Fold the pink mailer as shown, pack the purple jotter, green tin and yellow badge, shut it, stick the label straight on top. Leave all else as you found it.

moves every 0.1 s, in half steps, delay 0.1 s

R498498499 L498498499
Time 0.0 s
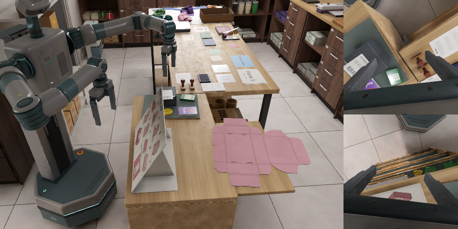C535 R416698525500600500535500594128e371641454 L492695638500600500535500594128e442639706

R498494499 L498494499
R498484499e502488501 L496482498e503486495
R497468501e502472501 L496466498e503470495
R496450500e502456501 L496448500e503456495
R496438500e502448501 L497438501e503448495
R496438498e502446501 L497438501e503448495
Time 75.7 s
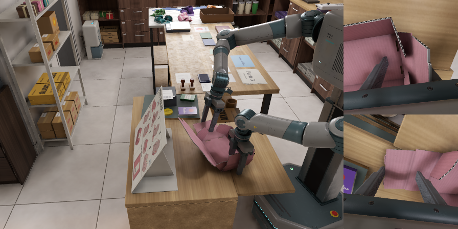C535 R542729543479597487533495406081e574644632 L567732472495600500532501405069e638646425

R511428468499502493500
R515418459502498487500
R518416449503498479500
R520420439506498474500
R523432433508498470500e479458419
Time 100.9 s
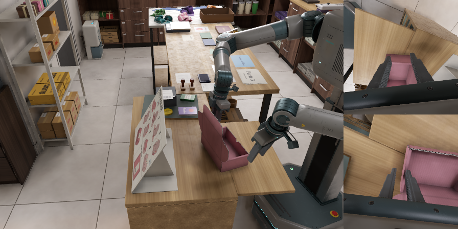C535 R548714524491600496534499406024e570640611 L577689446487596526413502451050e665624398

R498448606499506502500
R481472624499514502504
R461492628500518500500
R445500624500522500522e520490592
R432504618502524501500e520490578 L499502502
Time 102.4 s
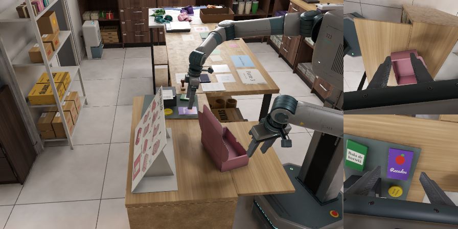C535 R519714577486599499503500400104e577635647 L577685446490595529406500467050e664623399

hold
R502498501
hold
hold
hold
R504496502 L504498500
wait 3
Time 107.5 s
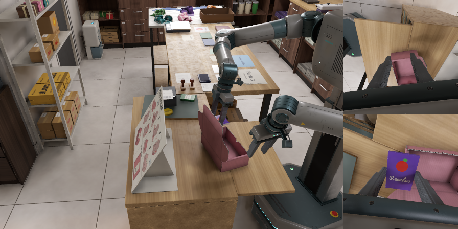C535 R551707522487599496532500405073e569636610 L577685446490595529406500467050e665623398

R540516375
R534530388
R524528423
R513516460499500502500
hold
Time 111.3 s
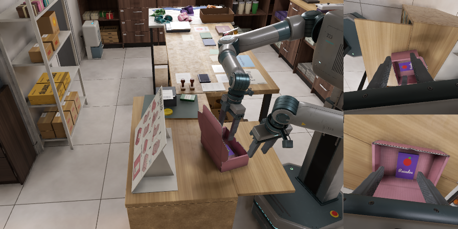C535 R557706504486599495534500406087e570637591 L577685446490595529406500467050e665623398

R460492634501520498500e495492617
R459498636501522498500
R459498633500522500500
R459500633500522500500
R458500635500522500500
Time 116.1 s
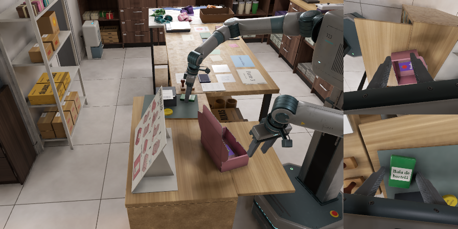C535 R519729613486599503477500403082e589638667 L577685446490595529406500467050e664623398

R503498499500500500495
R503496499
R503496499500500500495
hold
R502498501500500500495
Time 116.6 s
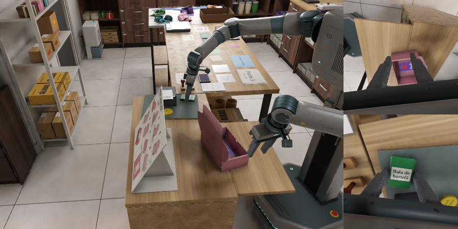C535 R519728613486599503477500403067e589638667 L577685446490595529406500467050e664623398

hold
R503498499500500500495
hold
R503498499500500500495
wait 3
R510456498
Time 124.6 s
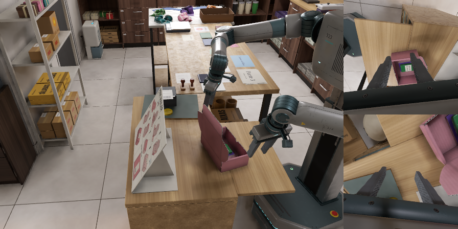C535 R540704551487599508452501412076e571636629 L577685446490595529406500467050e665623398

R401510597501564503503
R394514587501564503500
R389518575501564503500
R382522552501558503500
R381528532501552503503
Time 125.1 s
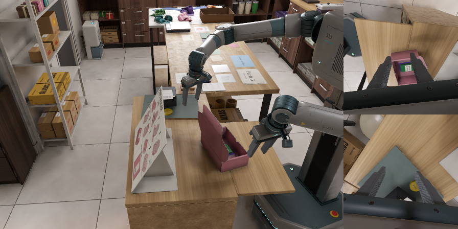C535 R519707570492599513418501442079e572636633 L577685446490595529406500467050e665623398

R388530511501536503500
R399528498
R411524491
R437516492
hold
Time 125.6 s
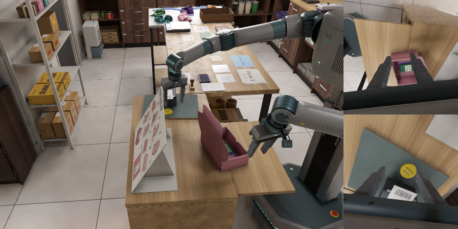C535 R496713574496599515407502464082e569637613 L577685446490595529406500467050e665623398

hold
hold
hold
hold
hold
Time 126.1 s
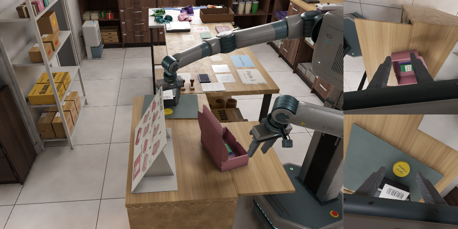C535 R492714573495599515407501464082e569637606 L577685446490595529406500467050e665623398

hold
R504498500
R504498500
R504498500
hold
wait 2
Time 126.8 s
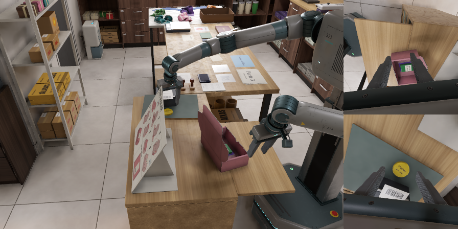C535 R492714573495599515407500464082e569637606 L577685446490595529406500467050e665623398

R498534514
R492566525499500502500
R492584530
R492572525
R497544516
hold
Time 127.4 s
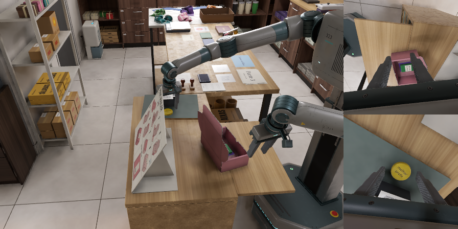C535 R490726576494599515407500464082e570642602 L577685446490595529406500467050e665623398

hold
R505498503
R505498503500500500495
hold
R506498501500500500495
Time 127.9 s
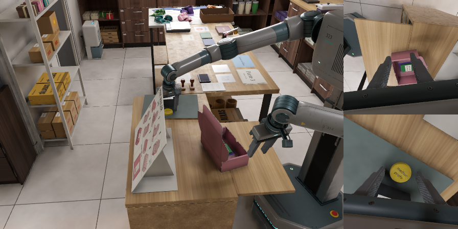C535 R489728577494599515407500464078e570643600 L577685446490595529406500467050e665623398

R506496501
R506496501499500502495
hold
R505496503500500500495
hold
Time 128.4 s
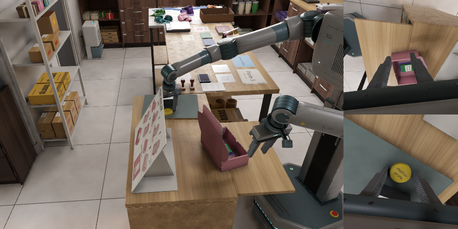C535 R489728577494599515407500464068e570643601 L577685446490595529406500467050e665623398

R505496503500500500495
hold
R505498503500500500495
hold
R505498503
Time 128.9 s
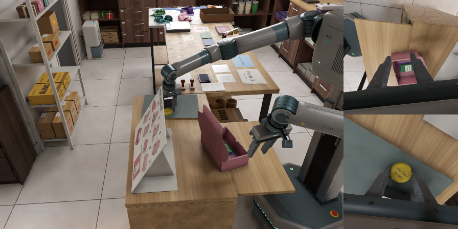C535 R489728577494599515407500464057e570643601 L577685446490595529406500467050e665623398

R505498503500500500495
hold
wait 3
R507498503
hold
hold
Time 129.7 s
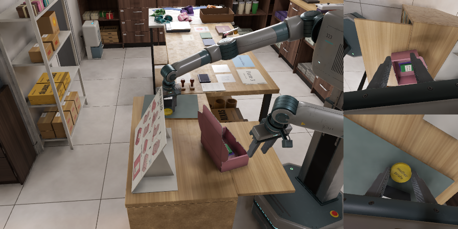C535 R489728577494599515407500464056e570643600 L577685446490595529406500467050e665623398

hold
R522480500e499492535
R541462497e497488572
R556446494e498482592
R571440496
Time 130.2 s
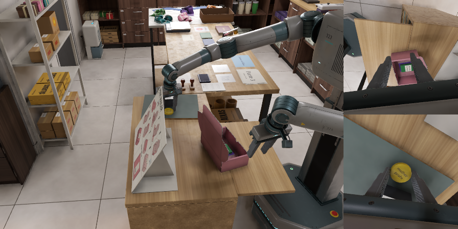C535 R491726577494599516407500464056e570642606 L577685446490595529406500467050e665623398

R588436498
R605436495498498499500
R617438487499492497500
R620446476499482497500e511486565
R614458457499462497500
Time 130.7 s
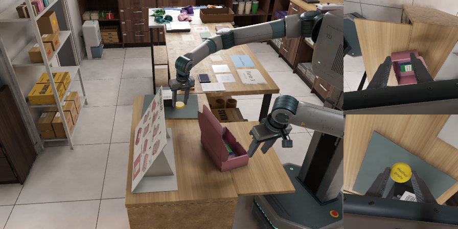C535 R509714575492599515407498462056e572639628 L577685446490595529406500467050e665623398

R604468439501446498500
R596480424502434496500
R591484417502430496500
R589488412501428498500
R583488409499428497500e490498464
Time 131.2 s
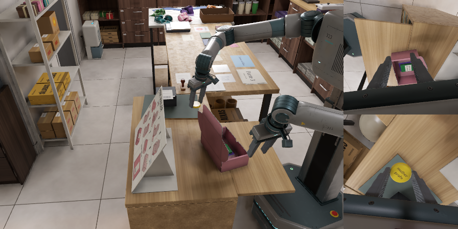C535 R529708564489599512426500433056e573638633 L577685446490595529406500467050e665623398

R577490404498428499500e488496452
R566492399499428497500e486496440
R556496392501428498500e486498427
R546498389500430500500e488500419
R539500386500430500500e490500415
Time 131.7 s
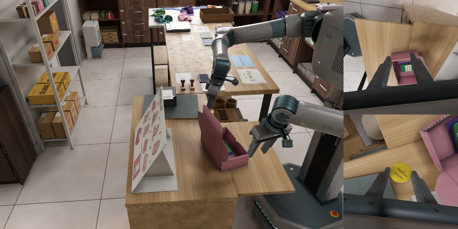C535 R544707544485599505469500405056e570637624 L577685446490595529406500467050e665623398

R536502384500430500500e492500414
R533502385500428500500e494498411
R532500382498434499500
R534500379498448499500
R535506377498464499500
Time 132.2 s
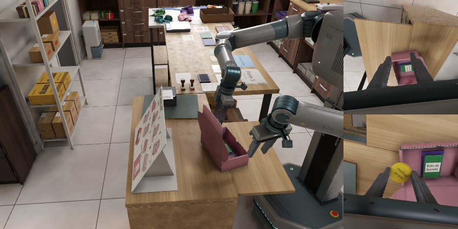C535 R551707520484599498518501402056e569637606 L577685446490595529406500467050e665623398

R531522380499480502500
R527532398
R517526433
hold
hold
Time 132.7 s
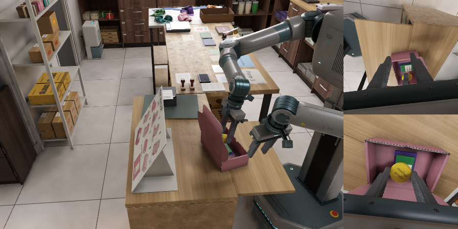C535 R557712497485599496534501406056e571640585 L577685446490595529406500467050e665623398

hold
hold
hold
hold
hold
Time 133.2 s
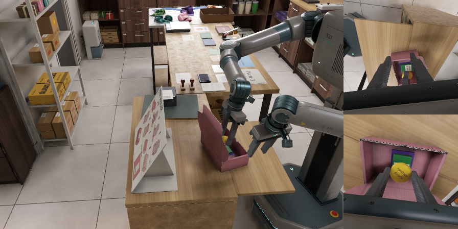C535 R557712496485599495534500406056e572640585 L577685446490595529406500467050e665623398

R499498502
hold
hold
hold
R493528497e505510489
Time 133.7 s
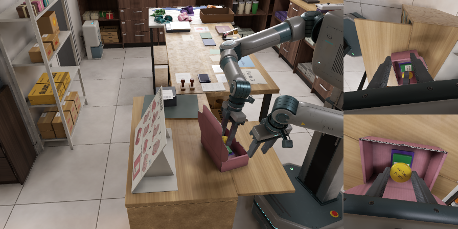C535 R557712496485599495534500406056e572640584 L577685446490595529406500467050e665623398

R486558493e511524481
R481572493
R485564495
R492538498
R497518501499500502514
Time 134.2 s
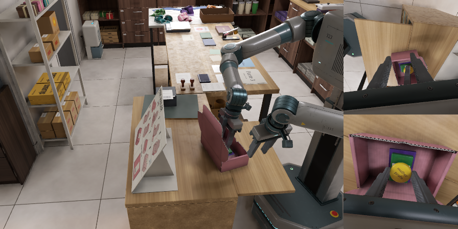C535 R554722494485599495534500406056e574644582 L577685446490595529406500467050e665623398

hold
hold
hold
hold
hold
R516458508 L477472520492500503500
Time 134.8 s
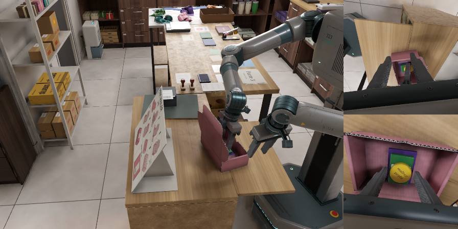C535 R554725494485599495534500406070e574646582 L577685446490595529406500467050e665623398

R529418514 L452446535483498503500
R536386522498492499500 L430422549479498503500
R533384533498480499500e477440540 L423416554475498501497
R521396550496458500500e475442566 L421418558474498503500
R506410561494438499496e477450589 L422426560474498503500
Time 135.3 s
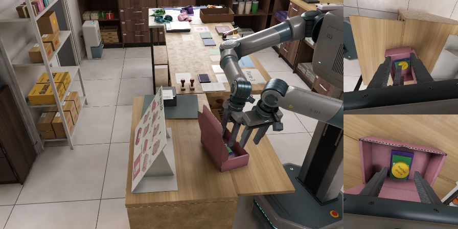C535 R558710497485599494537500407070e571639586 L568675452489597520406496466047e653617405

R491428575492424498500e482462611 L427444574474498503500
R479444585492416498495e489470621 L433466590476498504500
R472454591491416500495e496476624 L439488604476498504500
R465460592489416499495e502478621 L445500605476498504497
R460460589489416499495e507482610 L463502578
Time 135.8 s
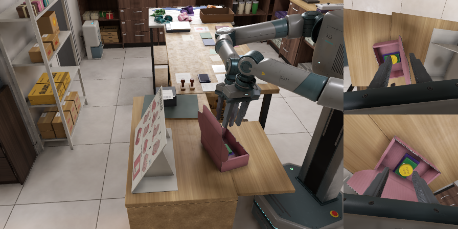C535 R557696511491598482577496436061e568630608 L553666467487599503406489467047e634607421

R453460584491416500495 L483502545490500502500
R446458576491416500495 L496500513496500503500
R436458565491416500495
R427462551491416500495 L504498497
R416468533490418502495
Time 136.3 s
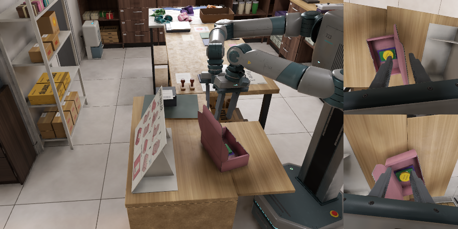C535 R546688528504596473599493490049e569627627 L548666477486599495407485467044e627605431

R409480501492436503495
R411492468495456502496
R438500462497476501500
hold
R492500489
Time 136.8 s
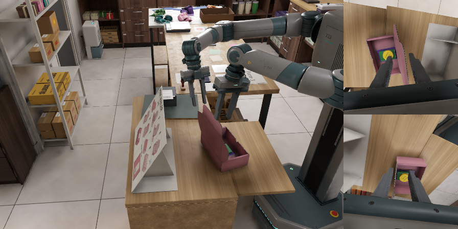C535 R528685528516595472594493532040e567626616 L547666477485599495407485467044e627605431

hold
hold
hold
hold
hold
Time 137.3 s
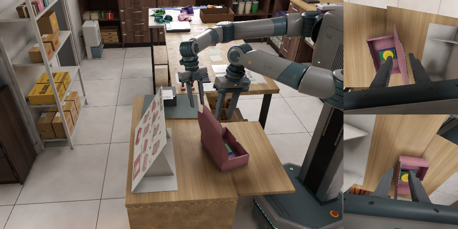C535 R527685527516595472594494534040e567626614 L548666477485599495407484467044e627605431

R502498496 L502500496
hold
hold
hold
hold
